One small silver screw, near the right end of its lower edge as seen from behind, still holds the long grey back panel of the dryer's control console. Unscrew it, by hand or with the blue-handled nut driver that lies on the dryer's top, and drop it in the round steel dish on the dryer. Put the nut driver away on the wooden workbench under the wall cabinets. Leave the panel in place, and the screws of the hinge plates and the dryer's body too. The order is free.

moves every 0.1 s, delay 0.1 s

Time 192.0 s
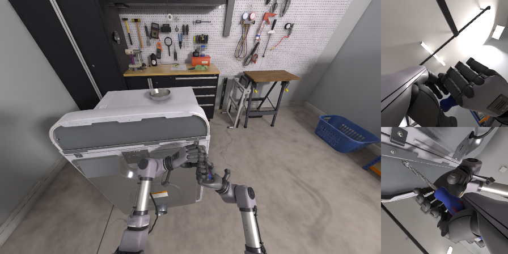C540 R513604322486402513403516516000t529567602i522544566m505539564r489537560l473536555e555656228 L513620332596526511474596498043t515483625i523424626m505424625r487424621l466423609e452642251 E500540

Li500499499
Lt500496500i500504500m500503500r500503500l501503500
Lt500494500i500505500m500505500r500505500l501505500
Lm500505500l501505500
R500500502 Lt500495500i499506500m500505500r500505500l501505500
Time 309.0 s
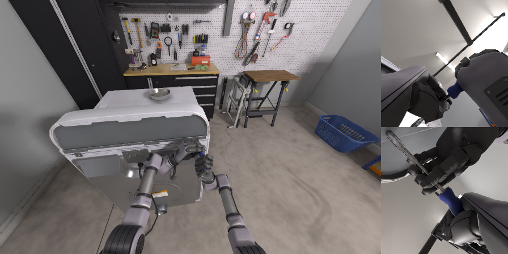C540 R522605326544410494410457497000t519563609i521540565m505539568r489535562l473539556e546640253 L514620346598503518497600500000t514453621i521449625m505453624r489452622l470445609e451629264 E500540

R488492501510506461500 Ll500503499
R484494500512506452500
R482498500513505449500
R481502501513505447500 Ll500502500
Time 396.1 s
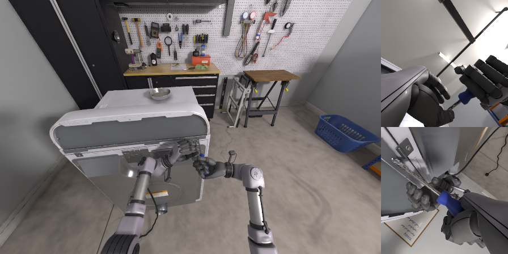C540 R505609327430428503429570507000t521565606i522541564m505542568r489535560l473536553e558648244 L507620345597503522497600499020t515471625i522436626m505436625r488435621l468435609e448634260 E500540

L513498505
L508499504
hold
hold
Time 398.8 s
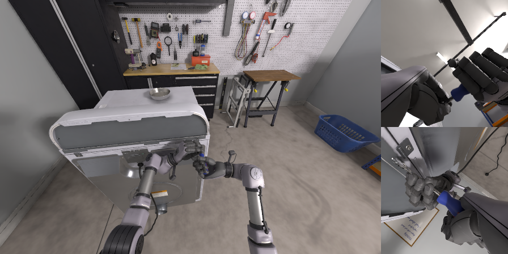C540 R504609327431428503428569507000t521565606i522541564m505542568r489535560l473536553e558648244 L513621346598503518497600499000t514458622i520453624m505451622r489450622l471451610e451629264 E500540

hold
Li498521488
L498496504500501500500l500501499
hold
hold
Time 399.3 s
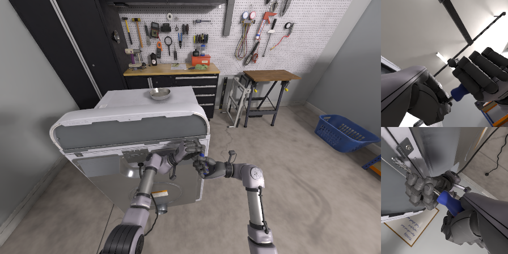C540 R505609327430428503429570507000t521565606i522541564m505542568r489535560l473536553e558648244 L514621346598503518497600500000t514459622i520453624m505452623r489450622l472451609e451629264 E500540

Rt498488511i500501499m500498494r500505499l500500502
Rt495471515i500502497m500498492l500500503
Rt494468514i500503496r500505500l500500504
Rt494468509i500502495m500501490
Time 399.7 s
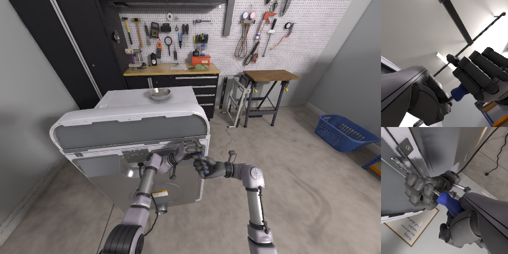C540 R504609327430428503429570507000t517546618i521540565m505540567r489535561l473535555e558648244 L514621346598503518497600500000t514459622i520453624m505452622r489450622l472451609e451629264 E500540

Rt495470504m500501490l499503501
Rt496476501r500505498l499504498
Rm500501490r500504498l499503497
Ri500503496r500504497l499503496
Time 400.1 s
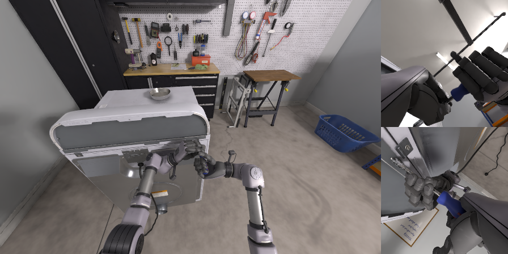C540 R504609328430428503429570506012t511511624i521539565m505537563r489535561l473536556e558648244 L514621346598503518497600500000t514459622i520453624m505452622r489450622l472451609e451629264 E500540

Rm500504497l499502495
hold
hold
R507494506501498521500 Lt509464479l499502500
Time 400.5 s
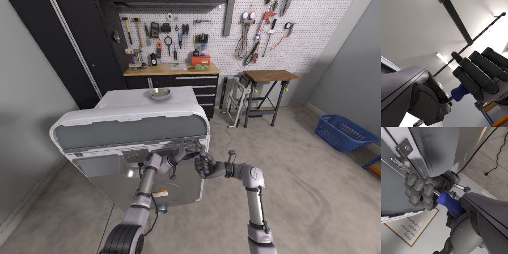C540 R504609328430428503429570506016t511507624i521539565m505536562r489535561l473535554e558648244 L514621346598503518497600500000t514459622i520453624m505452622r489450622l472451609e451629264 E500540

R514489506499495543500 Ll499502500
R522489507497496555500 Li498521489m500507497l499502500
R525493508496499558500 Ll499505498
R526498509495501558500 Ll499505498
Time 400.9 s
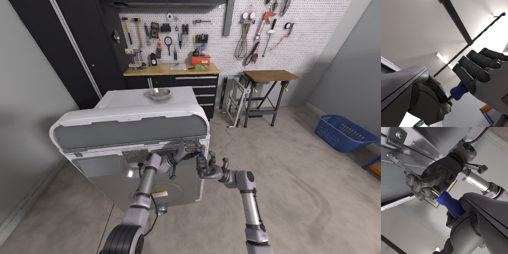C540 R512604328481402507402519499017t511507624i521540566m505537563r489536562l473536553e558649242 L513620346598503518497600500000t515458622i520452625m505452623r489451621l471451610e451629264 E500540

R524502508498502554500 Lt508463479i498524487m500507496l499505498
R517500502512506536500i500502495m500504500r500502494l500500503 Lt508463478l499504499
R511498497524512517500i500501494m500506501r500502492l500500505 Ll499503499
R508495498520511507500i500501493m500507502r500502492l500500505 Li498525486m500507496l499504499
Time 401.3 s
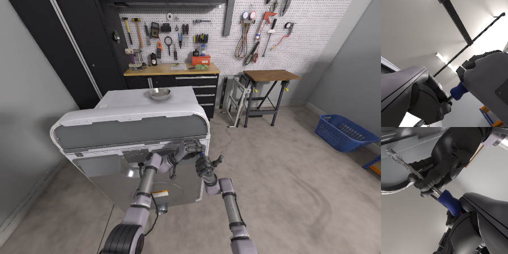C540 R522606328540408504408460499018t511507624i521541566m505539565r489536561l473536555e548646246 L514620346598503518497600500000t515458623i521451625m505453623r489451621l472451609e451629264 E500540

Ri500501492r500502491l500501501 Ll499504499
Rm500505498r500501491l500501496 Ll499504499
R506493504507507501500m500504496r500502491l500501493 Ll499504498
Lt509462478l499504498
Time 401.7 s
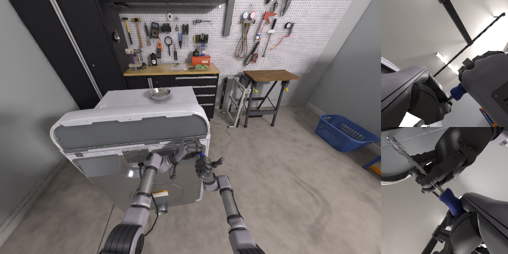C540 R522606326543410496410457499017t511507624i521540564m505539567r489534560l473535558e547641252 L514620346598503518497600500000t514458623i520452625m505453623r489451621l472452609e451629264 E500540

Ri500503499m500502496r500504498l500501497 Ll498504499
Rt500499500i501505500m500503495r500505500l500502497 Ll498503499
Rt502514500i501506500l499503496 Li498525486l498503499
Rt505531500m500503495 Ll498503499
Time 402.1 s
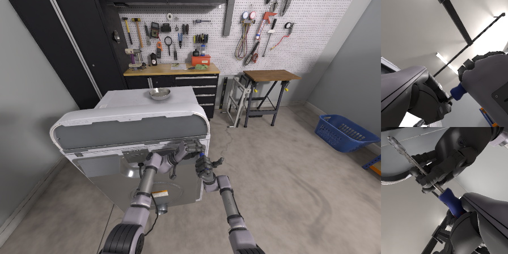C540 R522606326542409496409458499017t511507624i522541566m505538566r489535562l473536556e547642252 L514620346598503518497600500000t515458623i521452625m505453623r489451621l472451609e451629264 E500540

R505493504t506537496i500503497m500503495r500503496l499502494 Ll498503499
Rt508539488i500502495r500502494l500500495 Li498526485l498503499
Rt508538480i500501493r500502492l500499495 Ll498503499
Rt507531480i500501492r500501491l501497496 Ll498502499
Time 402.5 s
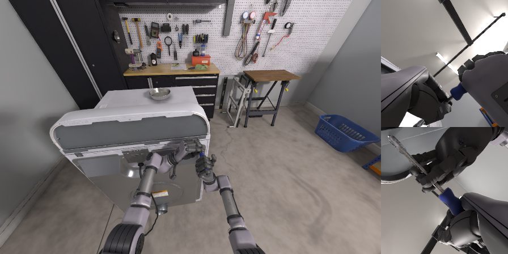C540 R522606326542410496409458499000t519553617i522541566m505538565r489535562l473538553e547641252 L514620346598503518497600500000t515458623i521452625m505453623r489451621l472451609e451629265 E500540

Rt505523482i500501492m500504497r500502491l501497498 Ll498502499
Rt505521482m500505498l501497500 Ll498502499
Rt505521481r500503493l500499501 Ll498502499
Rt505520481m500505499r500503495l500501502 Ll498501500
Ll498501500
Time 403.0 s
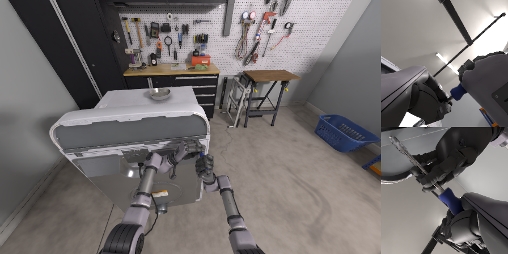C540 R523606326542409496409458500000t521562610i522541565m505538565r489534560l474534554e547642251 L514620346598503518497600500000t515458623i520452625m505453623r489452621l471451608e451629265 E500540

Lt509463478i498526485l498501500
R503493504508505498500 Ll498502499
R495491503510505481500 Ll498502499
R487489502513504463500 Ll498501500
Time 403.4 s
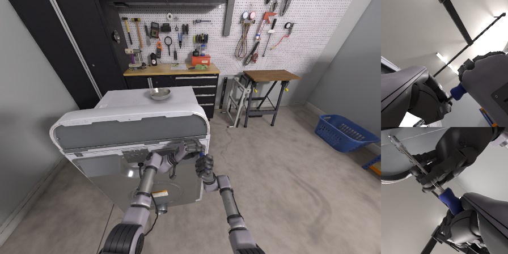C540 R522606326541409495409459499000t521563608i522541565m505538566r489534561l473535556e547641252 L514620346598503518497600500000t515458623i520452625m505453623r489452621l471451608e451629265 E500540

R482491502514504453500 Ll498500500
R480495502515503451500 Li498526485l498500500
R478500502515502450500 Lt507460475i498525486r500504498l498499500
R479504502514502449500 Ll498499501
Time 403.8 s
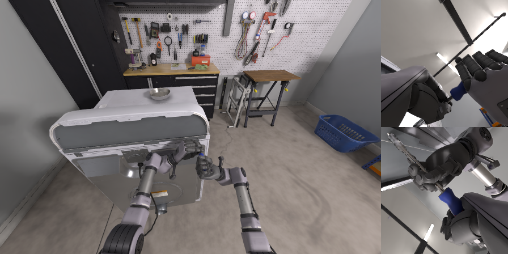C540 R512605325483403485402517497000t521563608i521539564m505537564r489534560l473535556e557643250 L513620346598503518497600499000t515458623i520453625m505453623r489452621l471451608e451629264 E500540

R480508503514501448500 Lm500507496l498499501
R482512503514500448500 Ll498500500
R484515504514499447500 Ll498501500
R487516504513498451500 Ll498500500
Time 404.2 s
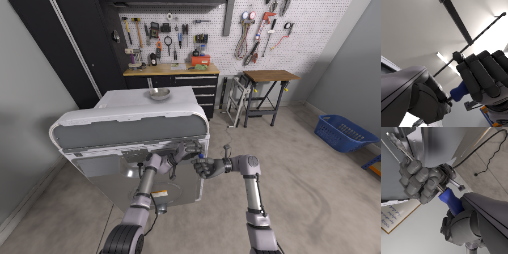C540 R503611323425439476436577502000t521563607i521539564m505537564r489535560l473535556e557641253 L514621346598503518497600499000t513459623i520453624m505453623r489452621l471450608e450629264 E500540

R492510505510497467500 Lt509459475r500503499l498500500
Lr500502499l498502499
R496500505 Ll498501500
Lt510459474l498500500
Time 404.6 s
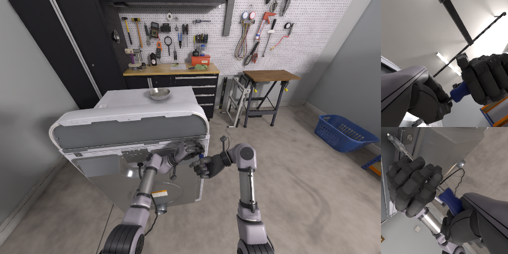C540 R500618323405479475476597508000t521563607i521539564m505537564r489534560l473535555e549637257 L514621346598503518497600499000t513459623i520454624m505453623r489453621l471448608e451629264 E500540

Rt500503500i500504499m500505500r500504498l500502498 L495495504l498500500
Rt494471514i500505499m500506501r500505499l499503498 Lr500501500l498501500
Rt493468514m500507502 Lt510458474m500508496l498501500
Rt493466511m500508503l499503498 Ll498501500
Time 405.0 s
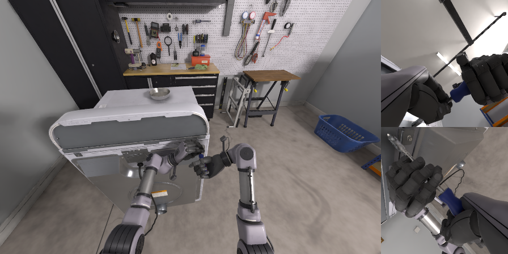C540 R500618323405480475477597509000t519556613i521539564m505537563r489535560l473536555e549637257 L514621346598503518497600499000t513459623i520454624m505453623r489453621l471448608e451629264 E500540

Rt494468504i501505499l499503498 Lr500502499l498501500
Rt496477501i501506500m500508503r500504497 Li498524486l498501500
Rt497486500m500508503r500504496l500501498 Ll498501500
Ri501506500m500508503 Lt511458473l499501500
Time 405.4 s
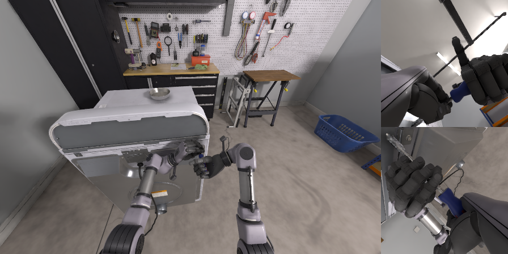C540 R500618323405480475477597508010t511514624i521539565m505537565r489535561l473537554e549637257 L514621346598503518497600499000t513459623i520454624m505454623r489453621l471447608e451629264 E500540

Rr500503495l500499499 Ll499502500
Lr500501500l499502500
Ll499502499
Ll499503499
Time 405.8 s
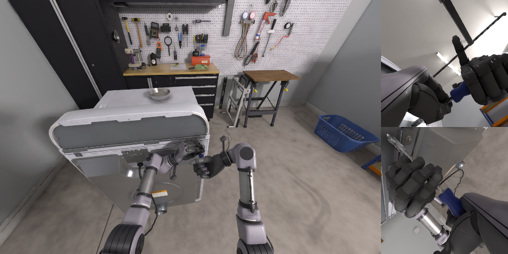C540 R500618323405480475477597508016t510508624i522542568m505537566r489535560l473536554e549637257 L514621346598503518497600499000t513459623i520454624m505454623r489453621l471447609e451629264 E500540

Ri500500495m500502495r500503499l500501500 Lr500502499l499502499
R496497506505496500500i500500492m500500490r500505500l500501501 Ll499501500
R497495510502505505500i500500491l500502502 Lt511457473l499501500
R499491513498513514500i500500491r499506501l499503503 Lr500501500l499501500
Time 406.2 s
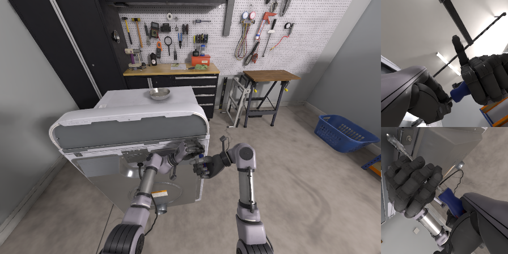C540 R500618323405481476478597509017t510508624i521540567m505540569r489534559l473535554e548637257 L514621346598503518497600499000t513459623i520454624m505454623r489453621l471447608e451629264 E500540

R504485514495513532500m500502493r499507502l499504502 Ll499502500
R512480512493508549500r499507503 Ll499502499
R520479511493504558500l499503500 Lr500502499l499502499
R524481510494501560500 Lt509459475i498525485r500503499
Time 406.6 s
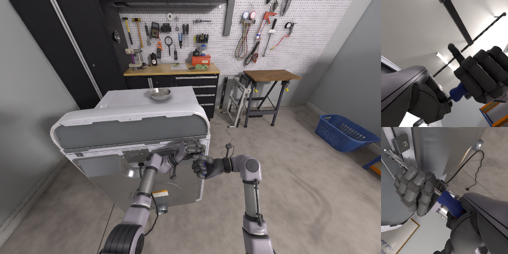C540 R501611326419442496442581504016t510508624i521539564m505539567r489537562l473537556e555645248 L514621346598503517497600499000t514458623i520453624m505454623r489452622l471448609e451629264 E500540

R526486510495501559500 Lt508459475l500499500
R527491510495502561500i500504498r500499492l500498495 Lt508460475i498526484
R528497510495503561500i500504498r500501491
R527502509498503558500i500505499l500498494 Li498527484l499499501
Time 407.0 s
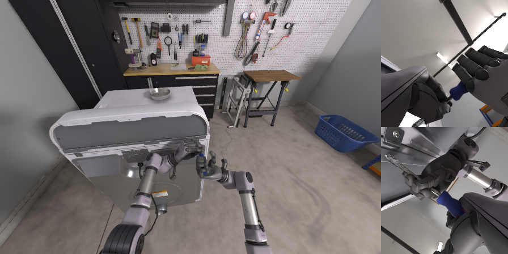C540 R513604328488401509401512498016t510508624i521539566m505540567r489539565l473537557e556649242 L514620346598503517497600499000t513457623i520452625m505453624r489453622l471447608e451629264 E500540

R518501503512506538500i500503496r500503495l500499494
R510497498523511518500i500501493m500502494l500500495
R507492499521511507500i500500491m500502494l500501497 Ll500501500
Ll500502500
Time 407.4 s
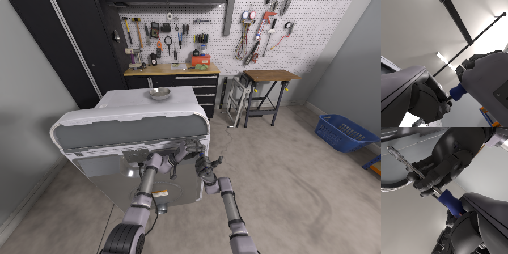C540 R522606327540409501409460499017t510508624i522541566m505538566r489536564l473535552e547643250 L514620346598503517497600499000t513457623i520453625m505453624r489453622l470446609e451629265 E500540

hold
R508492504i500503498l500502503 Lr500503498l501502499
Ri500504497l499503504 Ll501502499
Ri500504497l499504504 Ll501501500
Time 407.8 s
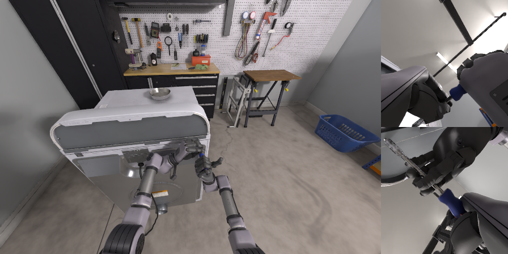C540 R522606327542409497409458497016t510508624i521540565m505538565r489536565l473535553e546641252 L514620346598503517497600499000t513457623i520452625m505453624r489453622l471447609e451629264 E500540

Rt500498500m500503497r500503495l499505502 Li498528483l501500500
Rt502513500i500502494m500504496r500503495l499504499 Lr500502499l501500500
Rt505530500i500501493r500502494l499503497 Ll501501500
Rt506537496i500500491m500502493r500502492l500501494
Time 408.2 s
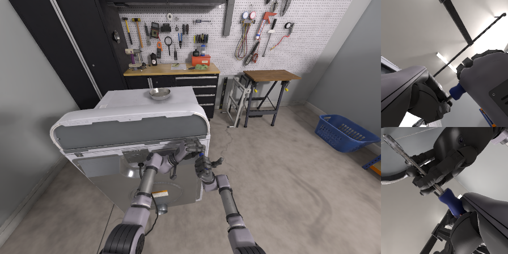C540 R522606326544410495410456497015t510510624i522542567m505539568r489535562l473538557e546641253 L514620346598503517497600499000t513457623i520452625m505453624r489453621l471448609e451629264 E500540

Rt508539488m500502492r500502492l500501493 Ll501501500
Rt508538481i500501491m500501492r500502492l500501493 Ll501502499
Rt508531480i500501492m500502492l500501494 Ll501502499
Rt506524482i500502493r500504496l500501496
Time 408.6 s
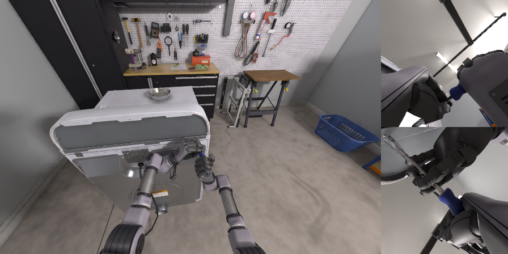C540 R522606326543410496410457497000t518556615i521540565m505538566r489534559l473536553e546641253 L514620346598503517497600499000t513457623i520452625m505453624r489453621l471448609e451629264 E500540

Rt506523482i500502494m500503494r500505499l500502498 Ll501501500
Rt506522481r499506501l499503501 Ll501501500
Rt506521481m500503495r499507502l499503502
Ll501502499
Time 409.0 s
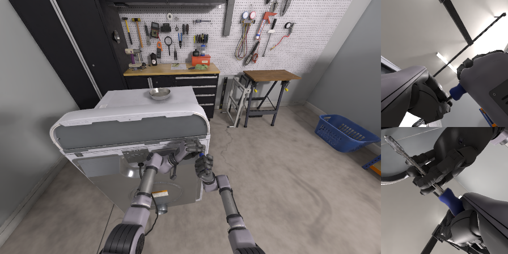C540 R522606326543410496410457497000t520561611i522541565m505538566r489534560l473536553e546641252 L514620346598503517497600499000t513457623i520452625m505453624r489453621l471448609e451629264 E500540

hold
R505494505506508496500
R497493504508508480500 Ll501500500
R489491503511508462500
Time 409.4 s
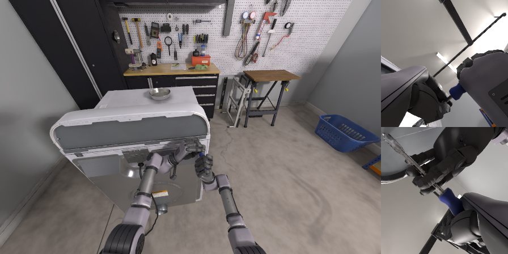C540 R522606326542410494409458496000t520563609i522541565m505538566r489536562l473537555e547640253 L514620346598503517497600499000t513457623i520452625m505453624r489453621l471448609e451629264 E500540

R485493502513507451500
R483496503514506449500
R482501503514506449500 Lr500502500
R483505504514507447500 Lt509460475
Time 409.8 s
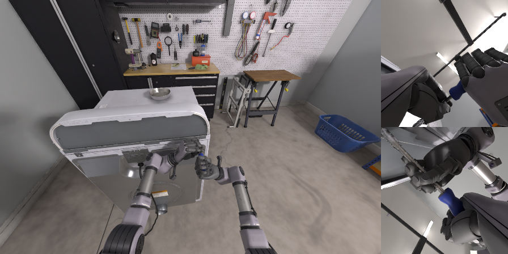C540 R512605324486402483401516493000t520562609i521539564m505537565r489535562l473538555e556642252 L514620346598503517497600499000t513457623i520453625m505453624r489453621l471448609e451629264 E500540

R483509504515505448500t506520481i500504499m500505499r500501491l501497498 Lr500502499
R482512504515503447500t506520481i500505499m500507502r500501491l501495499 Ll500502499
R486515505514501448500t506520481m500508504r500501491l501495498
R488517506513499450500t505520481r500502491 Lt509460475i498526484r500501500
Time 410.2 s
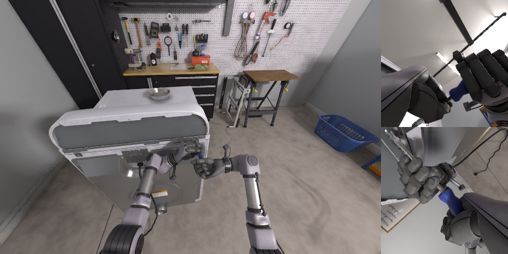C540 R502611323425438475436577502000t521564606i521539564m505537563r489536562l473535555e557641254 L514621346598503518497600499000t513458623i520454624m505453624r489454622l471447609e450629264 E500540

R492510506510498467500i500505498l500500498 Ll500501500
R495503506m500508504r500502491l499503498
hold
Ll500503499
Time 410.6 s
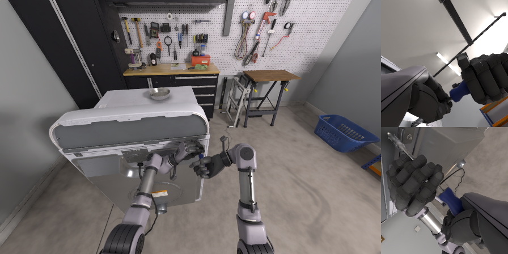C540 R499618323405479475476597509000t521564606i521539564m505537564r489535560l474534554e549637257 L514621346598503518497600499000t513458623i520454624m505453624r489454622l471446609e451629264 E500540

Rt500503501i500503499m500504499r500504498l500501502
Rt493470515i500504498m500505499l500502503
Rt492468515m500506500r500505498l499503503
Rt492466511m500507502 Lt510459474
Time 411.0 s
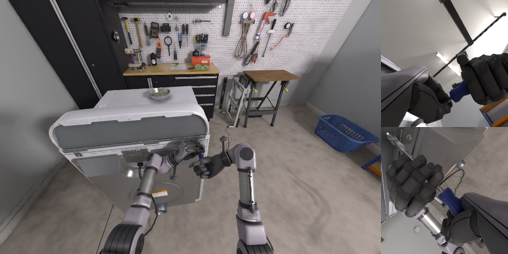C540 R499618323405479475477597508000t519556612i521539564m505537564r489535561l473536555e549637257 L514621346598503518497600499000t512459623i520454624m505453624r489454622l471446609e451629264 E500540

Rt494468505i500505499m500508503r500504497
R497498506506496498500t496476502l500502499
Ri501506500m500508503r500503495l500501497
Rt499494500m500508503r500503494l500500496
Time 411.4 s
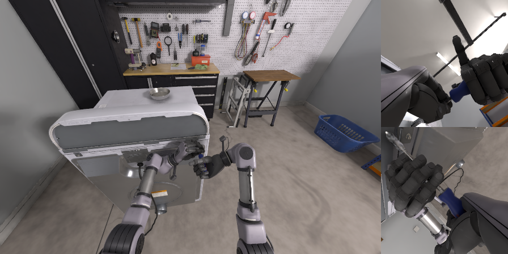C540 R499618323406480474477597508009t510514624i521539565m505537565r489535561l473537556e549637257 L514621346598503518497600499000t513459623i520454624m505453624r489454622l471446609e451629264 E500540

Ri500503497r500503494l500500496 Li498525485
hold
hold
Ri500502495m500500491r500505500l500500502
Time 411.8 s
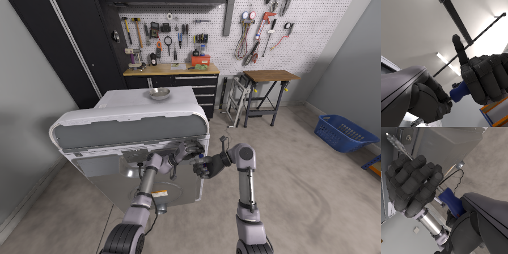C540 R499618323405481475478597509018t509508624i521541567m505541570r489534559l473536553e548637257 L514621346598503518497600499000t513459623i520454624m505453624r489454622l471446609e451629265 E500540

Ri500501493m500500490r499506501l500501504
R497497507504496501500i500501492r499507502l500502505 Lr500499500
R498495510502505506500i500501492r499507503
R500491514499514514500 Lt509459475r500505497l499502499
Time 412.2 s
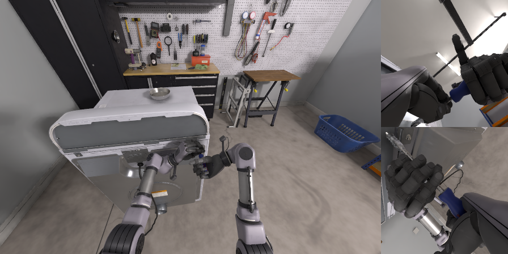C540 R499618323405480476478597508016t509508624i521540566m505539569r489534560l473536556e548637257 L514621346598503518497600499000t513459623i520454624m505453624r489454622l471446609e451629265 E500540

R505485514495513531500l500502499 Li498525485l499502499
R512479513493508548500 Lr500504498l499502499
R520479511493504557500 Ll499501500
R524482510494502559500i500504498r500501494l500498496 Ll499500500
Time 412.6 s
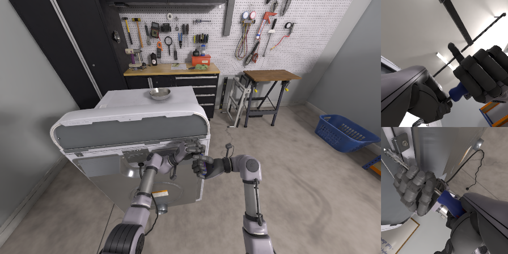C540 R501611326419442496442581504016t509508624i521539565m505539567r489537563l473537557e555645248 L514620346598503517497600499000t513458623i520454624m505453624r489455621l471447608e451629265 E500540

R526487510495501561500i500505499r500501491l500498495 Li498526484r500502499l499500500
R527491510495501562500m500502495l500499494 Ll499500500
R526497510495501561500i500502495r500501491l500500495 Ll499500500
R525501509498502558500i500500491r500502493l500501497 Ll499500500
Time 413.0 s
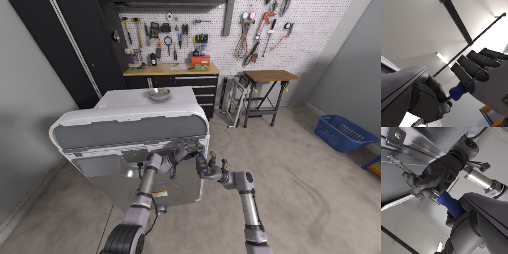C540 R513604328488401508401512499018t509508624i522543569m505539566r489536559l473535553e556649242 L514620346598503517497600499000t513457623i520453625m505452624r489455621l471447608e451629264 E500540

R518501503511506539500i500500491m500503496r500503494l500502499 Li498528483
R509497498523510518500
R507493499521510508500i500501496r500505501l500501503 Ll499500500
Ri500502495r499507503l500502504
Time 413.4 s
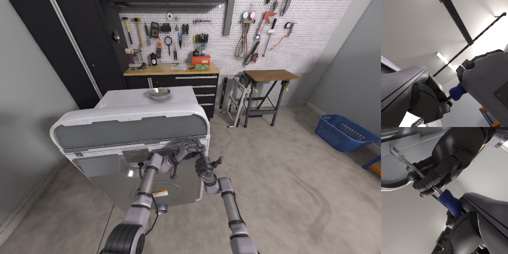C540 R522606327540408500408460500016t509508624i521541566m505538565r489534558l473536553e547643250 L515620346598503517497600499000t513457623i520453625m505452624r489455621l471446609e452629265 E500540

R507493504508507502500r499507503l499503503
Ri500502494r499507502l499503500
Ri500501493r500505499l499503496
Rm500503497r500504496l500501494
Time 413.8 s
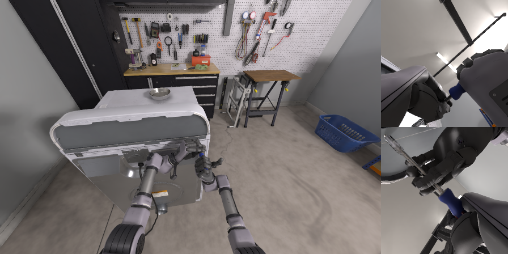C540 R522606326544410495410456497017t509508624i521541566m505538567r489536564l473537558e546641253 L515620346598503517497600499000t513457623i520453625m505452624r489455621l471446609e451629264 E500540

Rt503515500i500501492m500503496r500502493l500500493 Lr500502499
Rt506532499m500503495r500502492l500499494
Rt507536496r500502491l500499494
Rt508538490m500503494r500502492
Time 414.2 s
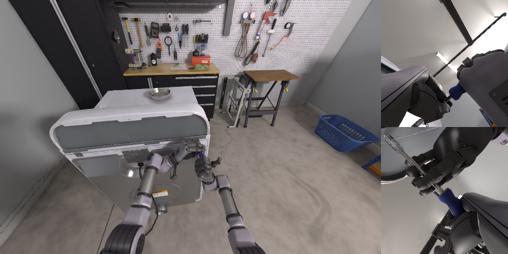C540 R522606326544410495410457497001t511523624i521540565m505538567r489535561l473537554e546641253 L515620346598503517497600499000t513457623i520453625m505452624r489455621l471446609e451629264 E500540

Rt508537481i500502494m500503494r500503494l500500497
Rt508532479i500503496m500503495r500504496l500501499
Rt507525479r500505499l500502501
Rt506523480i500503497m500504496r500506500l500502503
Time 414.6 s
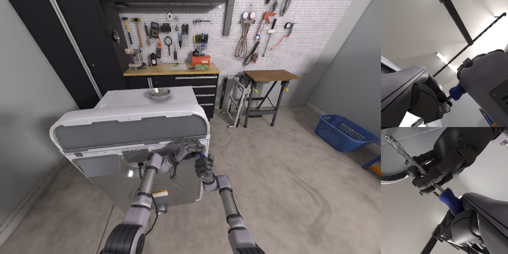C540 R522606326543410496410457498000t519558614i521540565m505537566r489534559l473535553e546641252 L515620346598503517497600499000t513457623i520453625m505452624r489455621l471446609e451629264 E500540

Rt506522480i500503496m500504496r499506501l499503503
Rt506521481
hold
hold
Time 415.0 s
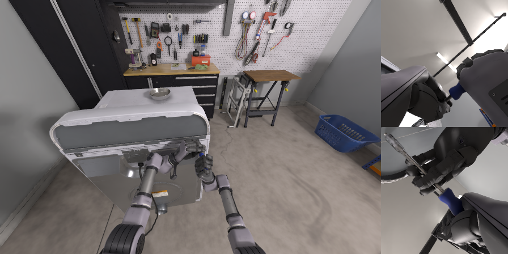C540 R522606326544410495410456497000t520563609i522541565m505538567r489536563l473537556e546640253 L515620346598503517497600499000t513457623i520452625m505452624r489455621l471446609e451629264 E500540

R497493504508507479500
R487491503511507459500
R484493503513507451500
R482496503514506448500
